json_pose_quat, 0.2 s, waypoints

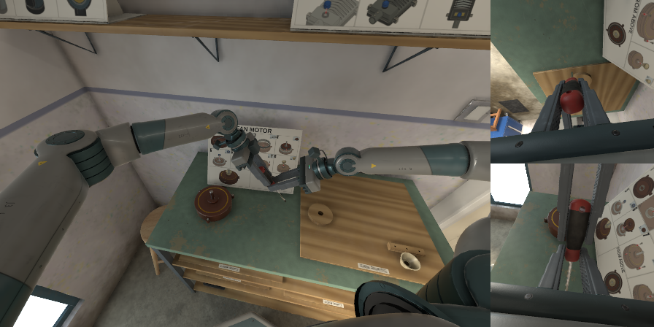R 518 -250 1053, 39 68 -62, 87 -50 0, 27. L 530 -230 1080, -28 -49 -82, 87 -49 0, 33. Base. Camera 134 -27 1590, 68 -21 -70, -29 -96 0
{"right": {"position": [0.518, -0.250, 1.053], "rotation": [0.219, -0.779, -0.452, -0.376], "gripper": 0.027}, "left": {"position": [0.530, -0.230, 1.080], "rotation": [0.149, 0.824, 0.484, -0.257], "gripper": 0.033}, "base": [0.000, 0.000, 0.000]}

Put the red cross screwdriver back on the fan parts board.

{"right": {"rotation": [0.220, -0.778, -0.452, -0.376], "gripper": 0.017}, "left": {"position": [0.531, -0.230, 1.080], "rotation": [0.150, 0.823, 0.484, -0.256], "gripper": 0.023}}
